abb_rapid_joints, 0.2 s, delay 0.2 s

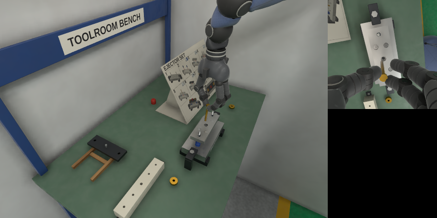R joints 136 43 -129 117 -71 28 -17, 666 -282 214, -3 1 -100, -99 11 3, 9, tips 0 -12 175, 15 22 178, -15 15 177. Torso joints 633. Base. Camera 419 265 655, 50 -59 -63, -77 -64 -1
MoveAbsJ [136.0,42.8,-129.1,116.7,-71.5,28.0,-16.9], vmax, fine, tool0;
g_MoveTo 8.8;
Set_thumb [0.0,-12.4,175.3];
Set_index [15.2,22.4,178.2];
Set_middle [-15.2,15.4,176.5];
Set_torso [632.8];
Set_base [0.0,0.0,0.0];

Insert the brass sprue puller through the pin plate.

MoveAbsJ [134.8,43.3,-129.6,117.7,-70.7,26.5,-16.2], vmax, fine, tool0;
g_MoveTo 0.0;
Set_thumb [0.0,-6.8,172.4];
Set_index [15.2,22.8,178.2];
Set_middle [-15.2,7.7,173.5];
